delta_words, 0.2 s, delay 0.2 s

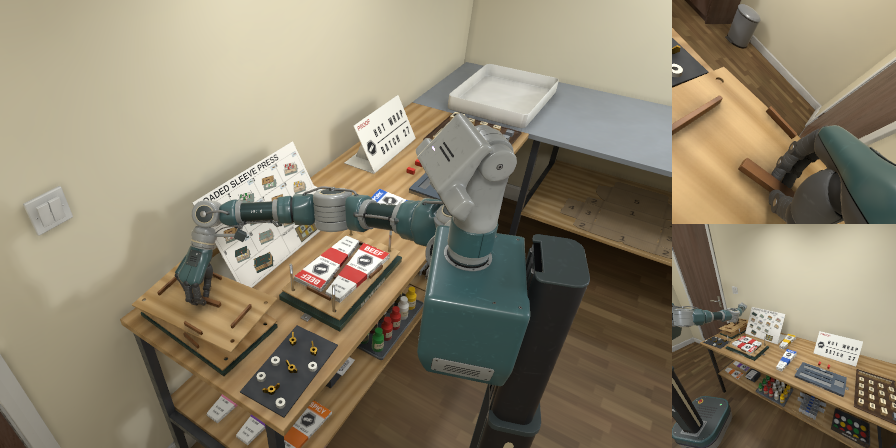R -350 968 935, 0 100 0, -37 0 -93, 7, tips 16 37 123, 23 59 124, 7 59 124, -10 41 57, -22 41 52. Base. Camera 1062, 0 61 79, 100 0 0

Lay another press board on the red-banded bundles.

R right 16 up 57 away 5 ccw 18 close 7t501515495i499493498m499492496r500501499l500500500 B500500500
